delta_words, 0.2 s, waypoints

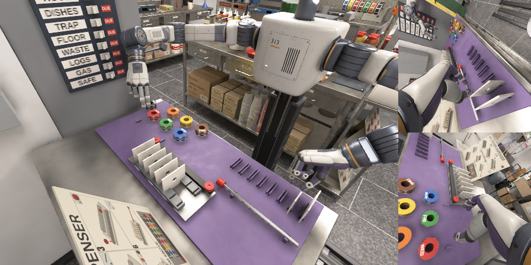R -194 403 666, 0 100 0, 21 0 -98, 72, tips 15 3 124, 23 90 125, 7 90 126, -10 40 66, -21 39 60. L 294 450 320, -30 91 -30, 71 0 -71, 5, tips 15 -32 124, 15 -61 125, 6 -43 74, -10 -40 66, -22 -39 59. Base. Camera 568, 2 65 76, 100 -4 0

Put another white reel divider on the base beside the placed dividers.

R right 0 close 1t500500500i500500500m500500500r500500499l500500500 L right 21 down 25 near 3 tipaway 0 close 1t500500500i500500500m500500500r500500500l500500500 B500500500
